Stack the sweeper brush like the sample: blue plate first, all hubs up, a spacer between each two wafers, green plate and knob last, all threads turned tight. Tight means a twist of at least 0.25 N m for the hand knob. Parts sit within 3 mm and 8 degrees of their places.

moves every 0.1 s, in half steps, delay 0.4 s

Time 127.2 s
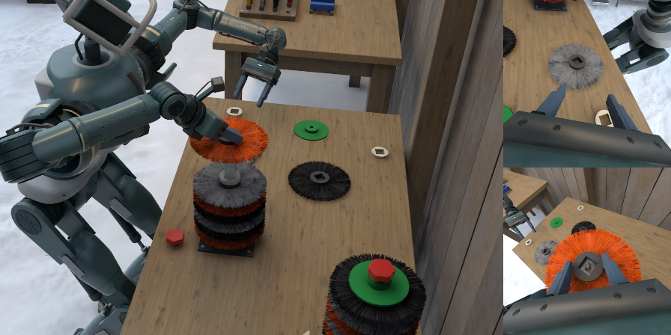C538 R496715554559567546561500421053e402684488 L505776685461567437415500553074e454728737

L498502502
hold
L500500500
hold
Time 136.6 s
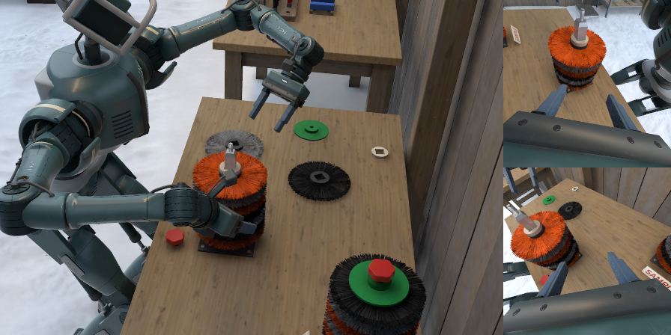C538 R500737506547567557577500436074e400707478 L517737598450567445426500567074e503704691

L460570570502512500500
L460570568500514500500
L460572570500516500500
L460572574500518500500
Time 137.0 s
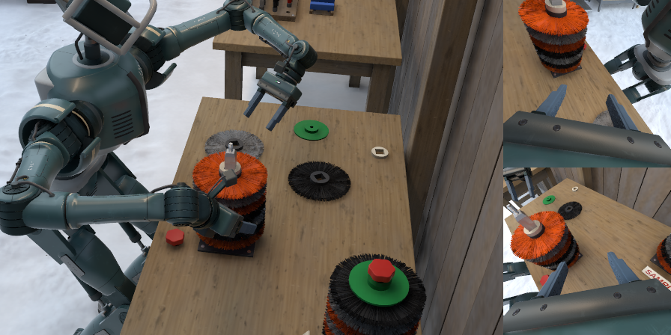C538 R500737506547567557577500436074e400707478 L512749616447567448430500572074e497712705

L464568576500520500500
L473562578500520500500
L480550569502520500500
L489532553502514500500
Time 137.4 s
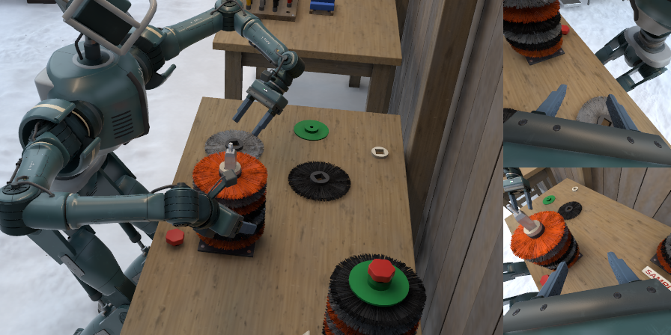C538 R500737506547567557577500436074e400707478 L503764631442567453437500578074e490718715

L498516530500508500500
L501508514500504500500
L500502502
hold
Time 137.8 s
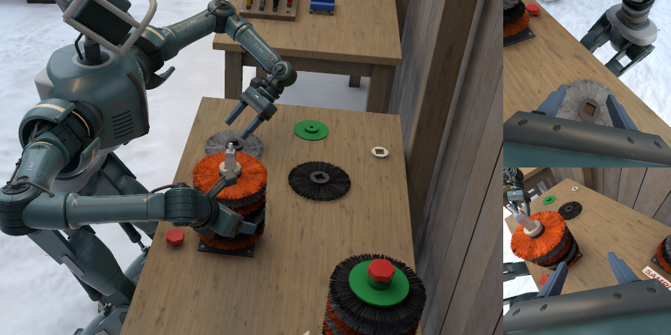C538 R500737506547567557577500436074e400707478 L497778648435567463450500587074e483723722

hold
hold
L500510500
L500524500500502500500e506500494
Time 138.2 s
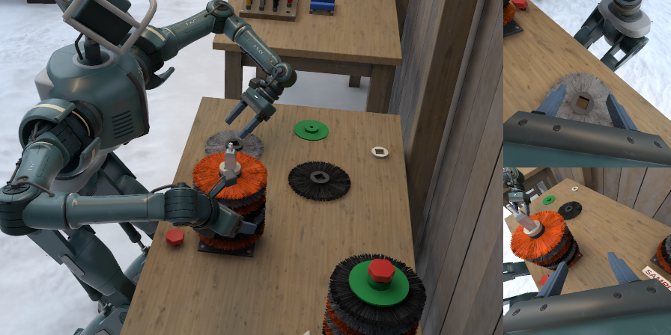C538 R500737506547567557577500436074e400707478 L497780651434567465453500588074e482723722

L500540500e511502489
L500548500e511504489
L500542500
L500528500500500498460
L500514500500500498460
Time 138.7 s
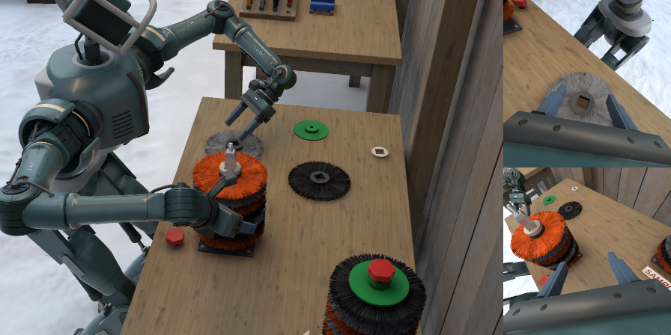C538 R500737506547567557577500436074e400707478 L497782651434567465453500588074e483723722

L500506500500500500460
L502500500500500500460
L500500500500500500460
L500500500500500500490
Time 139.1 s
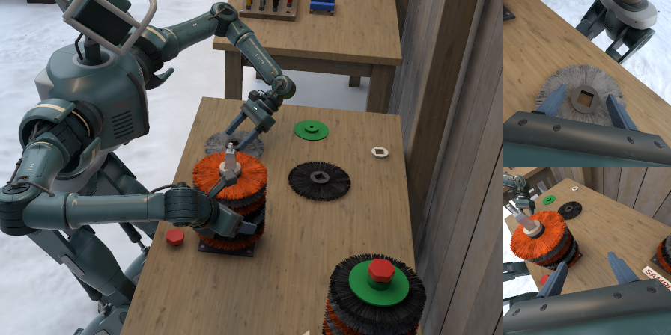C538 R500737506547567557577500436074e400707478 L497790651434567466454500589073e485724720

L500500500500500500490
L500500500500500500490
hold
hold
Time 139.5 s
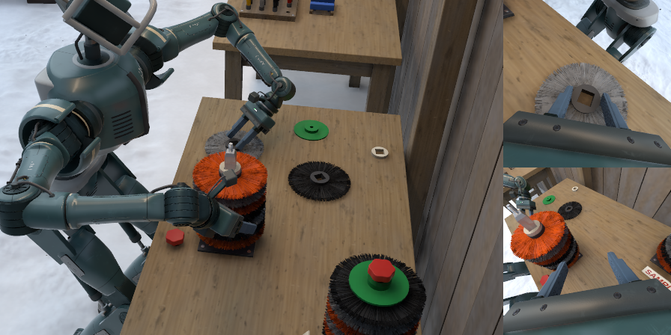C538 R500737506547567557577500436074e400707478 L497791651434567466454500589052e485725720

hold
L500484494500496500500
L501466486500492500500
L500436474500486500500
L500414466500480500500
L502400460500476500500
L501398456500474502500
L501398452500474502500
L501400452500472500500e494478502
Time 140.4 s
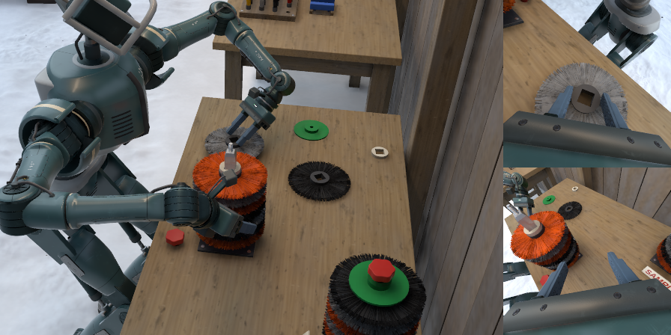C538 R501737506547567557577500436074e400707478 L497784648436567462449500586052e484723721

L501400448500470500500e496470500
L503402446498470500500e502474496
L503406442500470502500e509474489
L502408438500468502500
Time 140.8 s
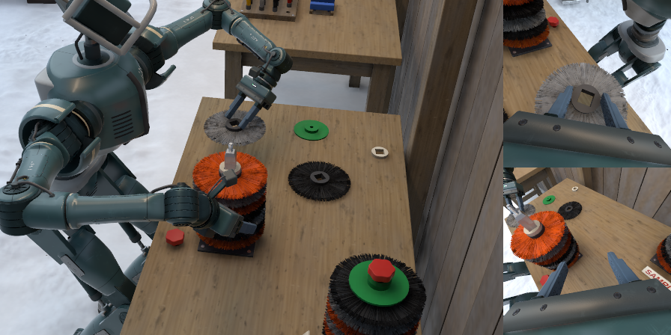C538 R501737506547567557577500436074e400707478 L497763639444567451434499575052e481720724

L500410432500466500500
L502416426498464500500
L501424420498464500500
L501430414500464502500e522440461
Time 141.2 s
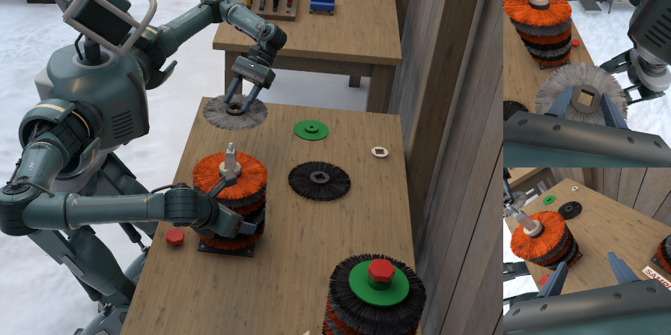C538 R500737506547567557577501436074e400707478 L498743627456567440419500559052e481714723

L503442408500464502500
L502452402500464500500
L502466396500468500500
L500476392500470500500e517424417
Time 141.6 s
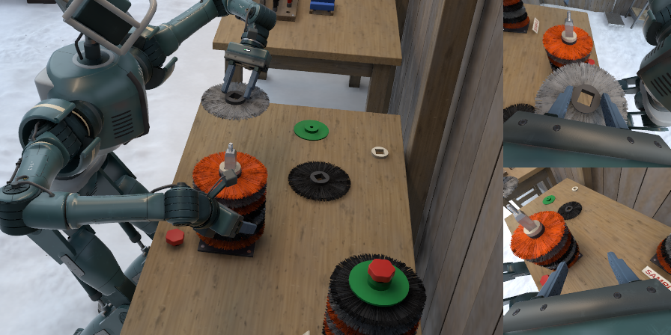C538 R501737506547567557577500436074e400707478 L498725612473567431407500536052e485706717

L501490390500474500500e511426409
L501498390498480500500e506434403
L502506394498486500500
L500508402500488500500
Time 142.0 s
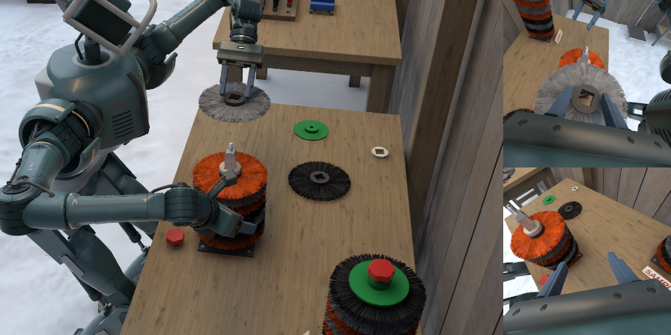C538 R500737506547567557577500436074e400707478 L498714592491567427401500512052e490691704

L500508426500492500500
L501506450
L505504478
hold
